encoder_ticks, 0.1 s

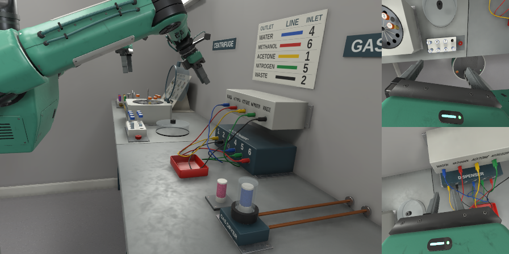R joints 117 -3 -102 72 -94 76 -104, 687 138 293, 57 0 -82, 0 -100 0, 32. L joints 127 80 -92 123 112 -109 33, 402 397 309, 10 -2 -99, -25 -97 0, 110. Torso joints 585. Base. Camera 316 -828 360, 31 92 -25, 95 -30 6
3375,2015,886,2869,973,2913,870,32,3489,2954,1002,3450,3320,804,2425,110,585,0,0,2048

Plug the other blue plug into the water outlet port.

3410,2028,901,2928,979,2938,908,32,3489,2953,1002,3449,3320,804,2424,110,585,0,0,2048
